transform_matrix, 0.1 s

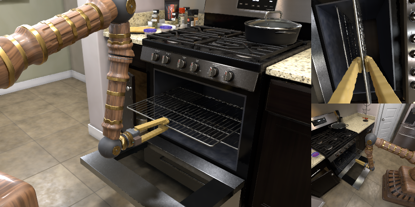R 907 -152 535, 95 -30 -5, 5 -1 100, 6. Camera -202 -693 1196, 81 43 -41, 47 -88 0
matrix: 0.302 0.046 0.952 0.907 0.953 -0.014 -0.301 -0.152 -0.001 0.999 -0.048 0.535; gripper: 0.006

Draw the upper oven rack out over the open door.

matrix: 0.302 0.048 0.952 0.907 0.953 -0.014 -0.301 -0.152 -0.001 0.999 -0.050 0.535; gripper: 0.036
